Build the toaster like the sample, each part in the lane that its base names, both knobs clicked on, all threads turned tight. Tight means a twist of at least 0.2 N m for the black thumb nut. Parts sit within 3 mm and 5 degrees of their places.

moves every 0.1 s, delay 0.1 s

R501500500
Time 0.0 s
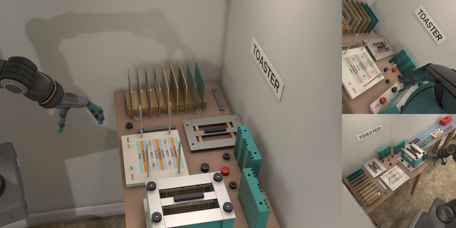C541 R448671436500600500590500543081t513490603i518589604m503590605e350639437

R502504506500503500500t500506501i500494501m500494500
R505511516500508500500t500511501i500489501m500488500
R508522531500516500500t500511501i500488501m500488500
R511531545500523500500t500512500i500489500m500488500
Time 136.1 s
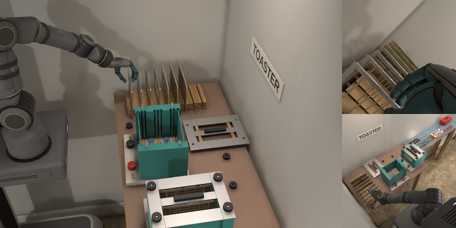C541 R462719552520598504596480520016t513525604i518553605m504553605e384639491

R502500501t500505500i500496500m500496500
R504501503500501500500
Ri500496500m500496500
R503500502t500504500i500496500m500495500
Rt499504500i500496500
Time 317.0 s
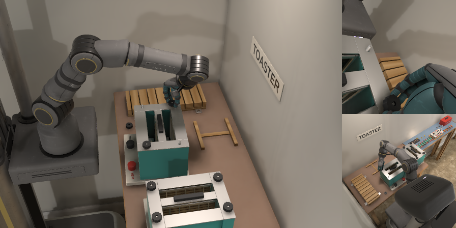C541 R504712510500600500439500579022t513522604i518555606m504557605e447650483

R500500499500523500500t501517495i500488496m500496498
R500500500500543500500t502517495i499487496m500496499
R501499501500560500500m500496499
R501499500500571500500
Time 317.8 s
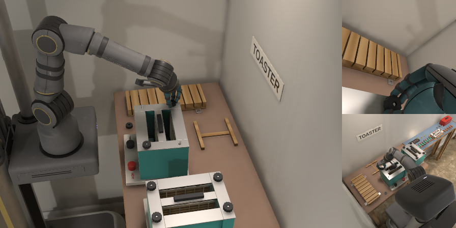C541 R504712510500600500559500580018t512524604i518554605m504554604e418639491

R501499499500569500500e457500529
R501499499501565499500
R501499500501563499500
R501498500501564499500e486516562
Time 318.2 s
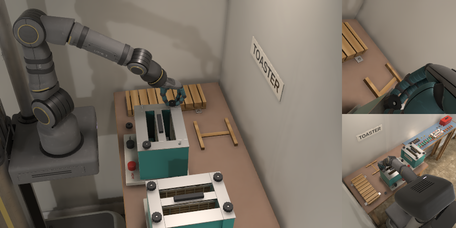C541 R504712510500600500599500516018t512524604i518555606m504555604e405639501

R501498500500569500500
R501499500500574500500
R501501499500576500500
R501501499500577500500t504517495i499485495m500496498
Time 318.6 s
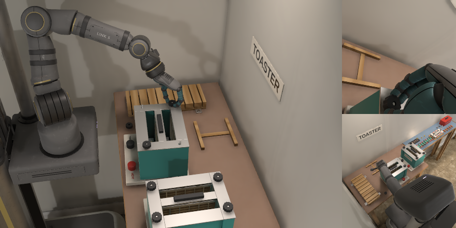C541 R504711510500600500579500438018t512524604i518555606m504555605e405650529

R501501499500577500500
R501500499500577500500
R500500499501576500500
R500500499501563501500t504516495i499486495
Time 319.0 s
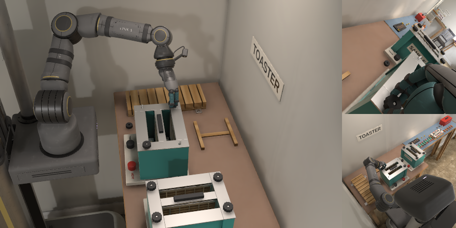C541 R504712510501600500501500400018t513524604i518555606m503555604e423667544

R500500499501539501500
R500500499500517501500t504515495i499487495m500497499
hold
Rt503511497i499490497m500499500
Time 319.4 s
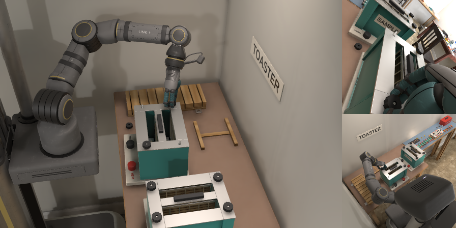C541 R504712510500600500467500405018t514524604i518555605m503555604e433671544

Rm500498500
hold
Ri498489497
hold
hold
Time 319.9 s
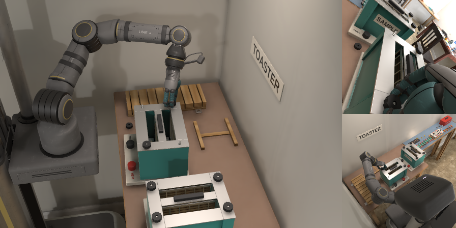C541 R504712510500600500468500405019t514524604i517555606m503555605e433671544

hold
R500500499500499500500t501506499i500494499m500499500
R500500499500497500500t499500500i501500500m500501500
R501500499500493500500t500499500i500501500
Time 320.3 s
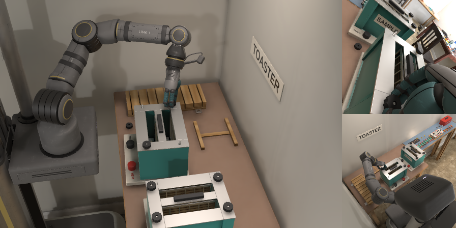C541 R504712510500600500469500405020t514523605i517556606m503555605e432671544

R501499499500487500500t500499500i500502500m500502500
R501499499500470500500t500498500i500502500m500503500
R500498499501452500500t500497500i500503500m500503500
R500498499500438500500t499495499i500505499m500505500
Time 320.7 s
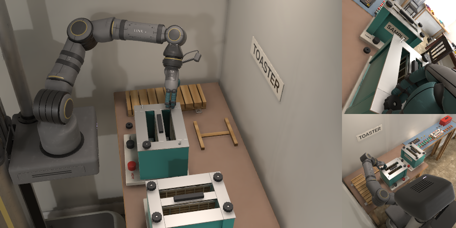C541 R505712510500600500498500400025t514521605i518559606m503558605e424667544

R499499499500432499500t499496500
R500500499500431499500t499497500
R500500499500431499500i500501500
R501499499500431499500e470453431
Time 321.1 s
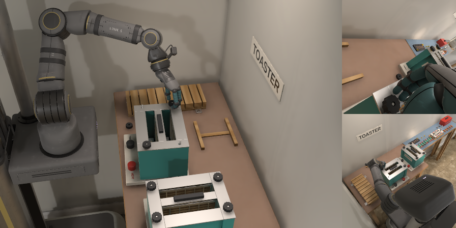C541 R504711510500600501570501428033t513517604i518563605m503561605e407653532

R501499499499431499500
R501501499499434499500
R501503499499437500500
R501504499499439500500
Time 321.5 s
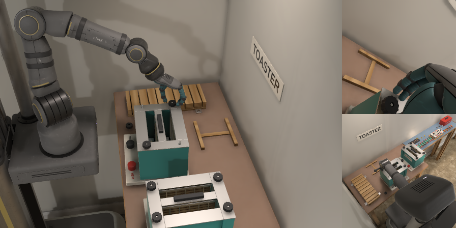C541 R504711510500600501600500498033t513517604i518563605m503562605e403640505

R502502499499440500500
R502501499499438499500
R502499499500435499500
R502499499500432499500
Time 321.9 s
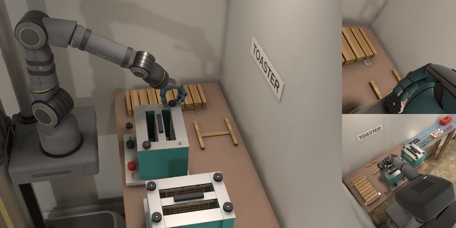C541 R504712510499600500577501564033t513517604i518563605m503562605e413638493

R501500499501431499500
R501501498501441499500
R500502498501462499500
hold
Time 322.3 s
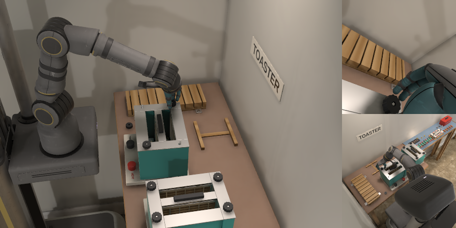C541 R505712510500600501518499598033t513517604i518563605m503562605e429641488

R500500500500495500500
hold
hold
R500500500499502501500t500502500i500498500m501499500
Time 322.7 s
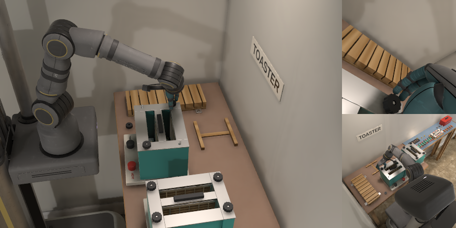C541 R504712510500600501514499599033t513517604i518563605m503562605e430641487

R499500500499503501500t500505500i500496500m501496500
R499500500499504501500i500495500
R500500500500504500500t500505500i500496500m500496500
R501500500500504500500t500504500i500495500m500496500
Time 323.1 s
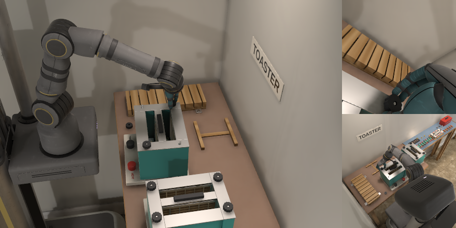C541 R504712510499600500517500598024t513521604i517558605m504558605e429641488

R501500500500505500500t500504500i500496500m500496500
R501500500500509500500t500503499i500498499m500501500
R500500500500517500500t500510497i500494498m500499499
R500500500500537500500t501517494i500490497m500497498
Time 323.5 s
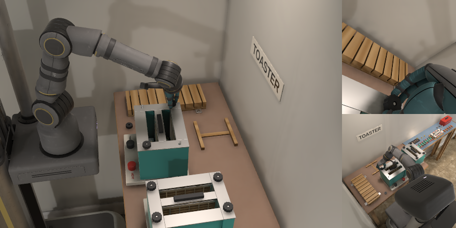C541 R504712510499600500527500596021t513523604i518556605m504556605e427640488

R500500500499555500500t501515496i500492498m500497499
R500499500499568500500t502512497
R501499500499572499500m500497500e452499525
R501499500500569498500t503513496i499491497m500496499e461503534
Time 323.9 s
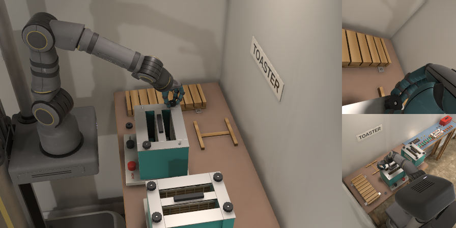C541 R504712510498600499582502557019t512524604i518555605m504556605e411638493

R501499499500565498500t504515495i499490497
R501499499500553499500t504517495i499489497m500495498
R502500499500534499500t504511497i499492498m500497499
hold
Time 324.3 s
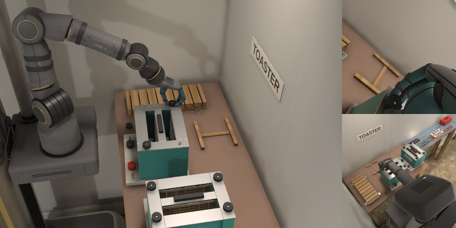C541 R504712510500600499600500496018t512525604i519555605m503555604e404640506

R501499499501505500500
Rt503513496i499491497m500497499
Rt503515495i499490497m500496499
R501500499500501500500t504519493i498487496m500495498
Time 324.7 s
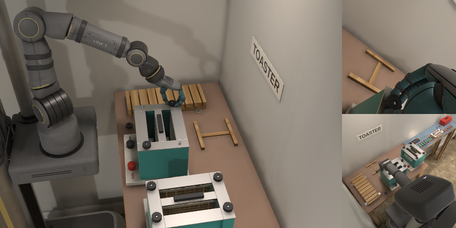C541 R504712510500600500600500491019t513524604i519555605m503555604e403641507

R501499499500504500500t504524491i498484495m500493498
R501499499500508500500i499484494
R501499499500515500500t505525490i499483493m501492497
R501500499500520500500i499483494m501493497e500509528
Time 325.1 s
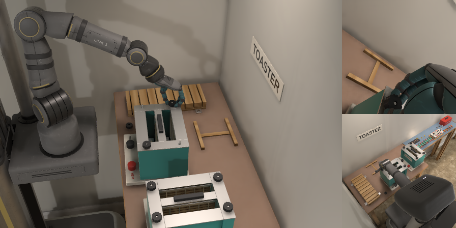C541 R504712510500600500599500484017t512524604i518555605m503554605e403641510

R501500499500524500500
R500500499500526500500
R500500499500527500500
R500500498500526500500
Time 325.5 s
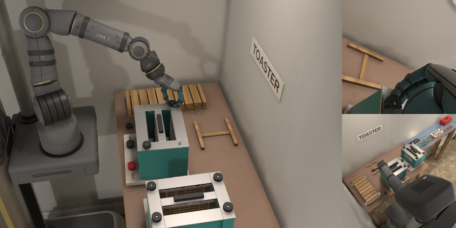C541 R504712510500600500590500456017t513525604i518555605m504554604e403646521

R500500498500519500500
hold
hold
hold
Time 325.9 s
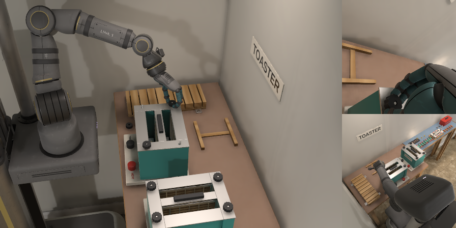C541 R504712510500600500581500442017t512525604i518555605m504554604e404649527

hold
R500499498500504500500
R500499498500509500500
R500500498500517500500
R500500498500525501500
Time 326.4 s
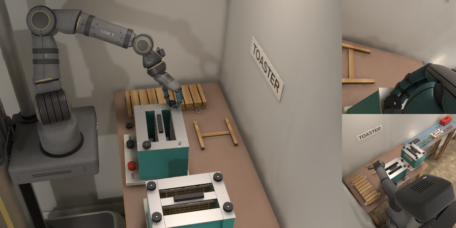C541 R504712510500600499578500437017t512525604i518555605m504554604e405651530

R500500498500530501500
R500500498500531500500
R499500498500522500500
R499500498500512500500t508525490m500492497
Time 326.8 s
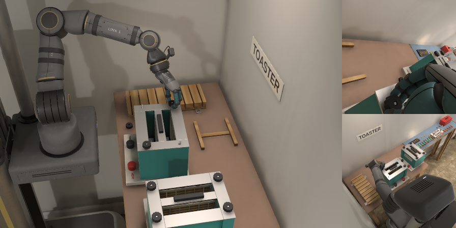C541 R504712510500600499554499416017t511525604i518555605m504555604e411657538

hold
hold
hold
R499499498500504500500
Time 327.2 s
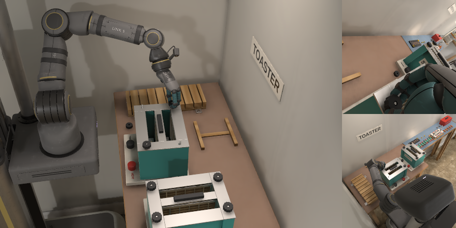C541 R504712510500600499548499412017t511525604i518554605m504554604e411658538

R499499498500509500500
R499499498500519500500
R499499498501526501500
R498500498501523501500t509525490
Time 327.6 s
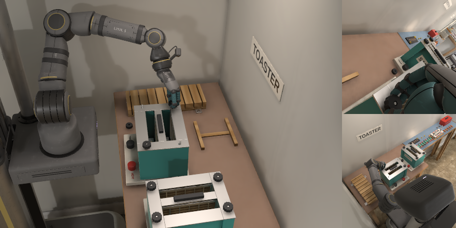C541 R504712510500600499537499407017t511525604i518555605m504554604e415661541

hold
R498499499500505500500
hold
hold
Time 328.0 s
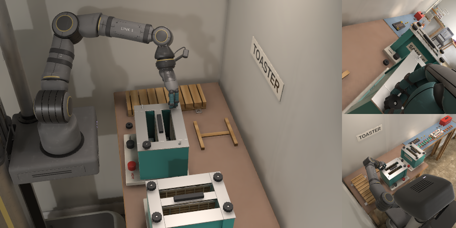C541 R504712510500600499522499402017t512525604i519555605m504554604e418663542

R498499499500504500500
R498499499500508500500
R498499499500512500500t510526489i498482493
R498499499501514500500
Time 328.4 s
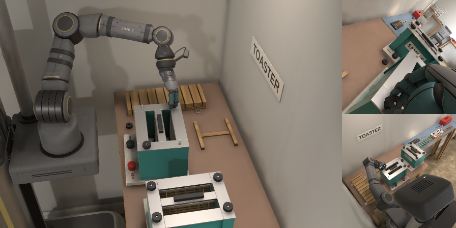C541 R504712510500600499517499401017t512525604i519555605m504554604e419664543

R498499499501511501500
hold
hold
hold
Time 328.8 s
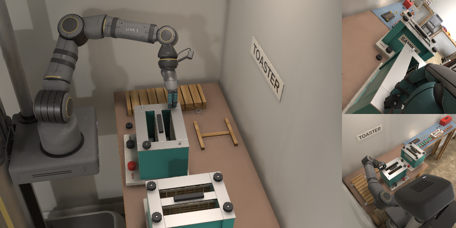C541 R504712510500600499506499400017t512525604i519555605m504554604e422665543

R498499499500504500500
R498499499500508500500
R498499499500511500500
R498499499500512500500
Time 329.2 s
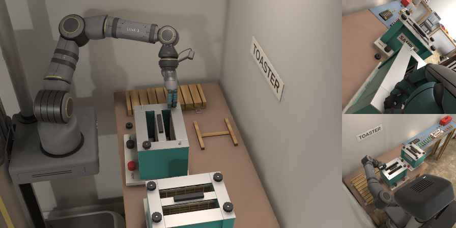C541 R504712510500600499501499400017t512525604i519554605m504554604e424667544

hold
R498499499501505500500
Rt511526489
hold
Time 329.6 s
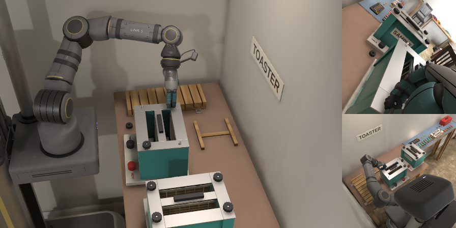C541 R504712510500600499492499400017t512525604i519554605m504554605e425667544

hold
Re499497498
Re499488492
Re498480485
Re499476480
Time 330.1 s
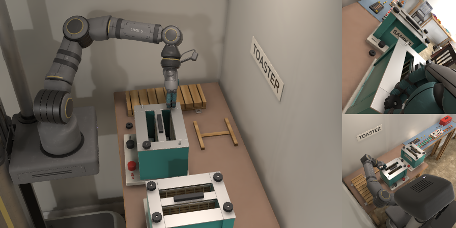C541 R504712510500600499492499400017t512525604i519554605m504554605e425665542

Rt507515495i498490497m500495498e499479481
Rt501501500i500499500m500499500
R498498499t500499500i500501500m500501500
R498498500t500499500i500502500m500502500
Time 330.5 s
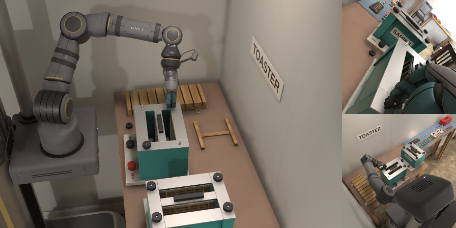C541 R504712510500600499492499400020t512523604i519555605m504555605e425659537

R499492500500499500500t500499500i500502500m500503500
R499481501500495500500t500498500i500502500m500503500
R496476503500487500500t500492500i500507500m500508501
R492480508500474501500t501493500i499506500m500506501
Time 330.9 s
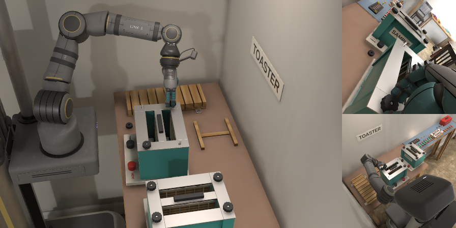C541 R504709510500600499494499400025t512521604i519558605m503558605e423658536

R489488511500463501500i499504500
R487494513500457500500
R486496513500454500500
R486497513500454500500
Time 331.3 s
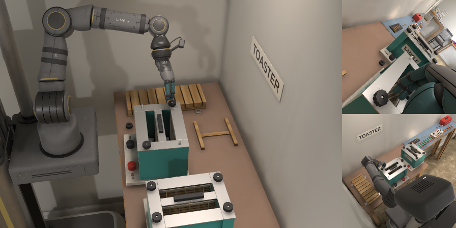C541 R500704514500600499535499406036t513515604i518563606m503563606e408650528

R487497514500454501500e461480458
R487498514500455501500
R489498513500459501500
R491498510500467500500
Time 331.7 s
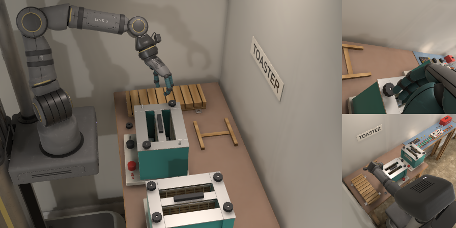C541 R495703519500600499578500438036t513515604i518563606m503563606e396644515

R494498507500478500500
R497499503500488500500
R499500501
hold
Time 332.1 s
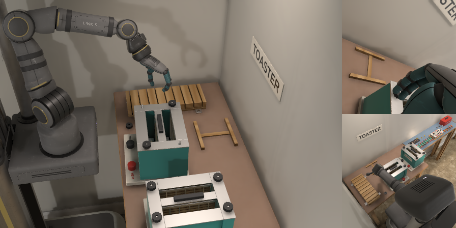C541 R492703521500600499591500459036t513515604i518563606m503563606e392644510

hold
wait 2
Re502497493
hold
hold
